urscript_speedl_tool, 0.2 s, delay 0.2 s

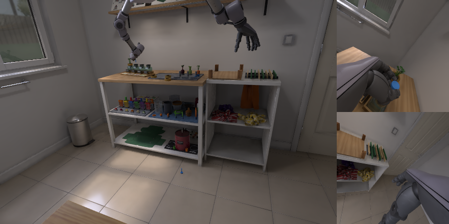R 426 76 1090, 0 100 0, 89 0 45, 96, tips 15 -12 123, 26 105 124, 5 106 125, -16 106 122, -40 102 103. L -378 165 2077, 7 46 88, 99 -16 1, 17, tips 15 -29 124, 22 -64 126, 5 -59 125, -12 -42 60, -27 -39 54. Base. Camera 1206, -2 37 93, 100 6 0

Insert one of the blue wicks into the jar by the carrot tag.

speedl(in_tool([0.000, 0.000, 0.000, 0.00, 0.00, 0.00]), a=5) # right
rq_move(0) # right
set_thumb([0.000, 0.000, 0.000]) # right
set_index([0.000, 0.000, 0.000]) # right
set_middle([0.000, 0.000, 0.000]) # right
set_ring([0.000, 0.000, 0.000]) # right
set_little([0.000, 0.000, 0.000]) # right
speedl(in_tool([-0.035, -0.012, 0.022, 0.05, 0.20, 0.08]), a=5) # left
rq_move(249) # left
set_thumb([0.000, 0.000, 0.000]) # left
set_index([0.000, 0.000, 0.000]) # left
set_middle([0.000, 0.000, 0.000]) # left
set_ring([0.000, 0.000, 0.000]) # left
set_little([0.000, 0.000, 0.000]) # left
set_base([0.000, 0.000, 0.00])
